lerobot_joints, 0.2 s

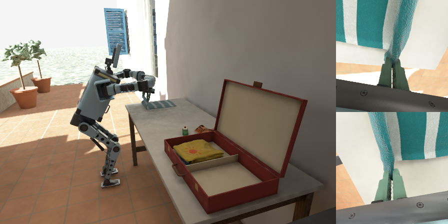R joints 127 26 -93 95 106 -93 -20, 484 -98 911, -19 0 -98, 98 -3 -19, 6. L joints 131 33 -101 98 108 -89 -29, 490 151 898, -19 0 -98, -98 3 19, 4. Torso joints 353. Base. Camera -10 -2229 1480, 30 90 -31, 94 -33 -3
{"right_j1.pos": 127.3, "right_j2.pos": 26.4, "right_j3.pos": -93.3, "right_j4.pos": 95.1, "right_j5.pos": 105.9, "right_j6.pos": -92.9, "right_j7.pos": -19.8, "right_grip.pos": 5, "left_j1.pos": 131.4, "left_j2.pos": 33.2, "left_j3.pos": -101.1, "left_j4.pos": 97.5, "left_j5.pos": 107.6, "left_j6.pos": -88.9, "left_j7.pos": -29.4, "left_grip.pos": 4, "t1.pos": 352.7, "forward.pos": 0.0, "left.pos": 0.0, "turn_left.pos": 0.0}

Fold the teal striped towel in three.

{"right_j1.pos": 126.0, "right_j2.pos": 24.9, "right_j3.pos": -93.6, "right_j4.pos": 90.3, "right_j5.pos": 106.2, "right_j6.pos": -93.9, "right_j7.pos": -23.0, "right_grip.pos": 6, "left_j1.pos": 129.8, "left_j2.pos": 31.2, "left_j3.pos": -101.2, "left_j4.pos": 92.5, "left_j5.pos": 108.5, "left_j6.pos": -90.2, "left_j7.pos": -32.3, "left_grip.pos": 0, "t1.pos": 352.8, "forward.pos": 0.0, "left.pos": -0.1, "turn_left.pos": 0.0}
